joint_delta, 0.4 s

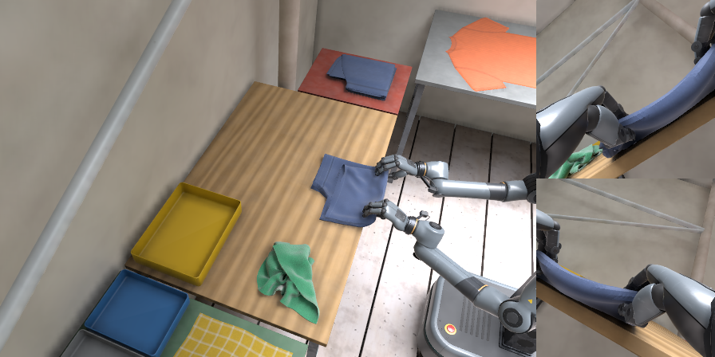R joints -5 0 -17 92 -25 8 32, 616 -82 36, 78 36 -51, 53 7 85, 3, tips 18 39 122, 25 58 124, 6 59 125, -13 55 121. L joints 6 27 -38 90 -90 -37 119, 614 103 37, 85 -5 -52, -53 0 -85, 3, tips 16 -32 125, 24 -50 125, 6 -52 125, -13 -49 122. Torso joints 609. Base. Camera 579 1070 1234, 26 -60 -75, -92 -40 0

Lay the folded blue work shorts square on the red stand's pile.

R500503497502518498484497t504531484i498478490m500489494r500497500 L499499501498496501502497t506456477i498525487m500512492r501501499 T507 B500500500
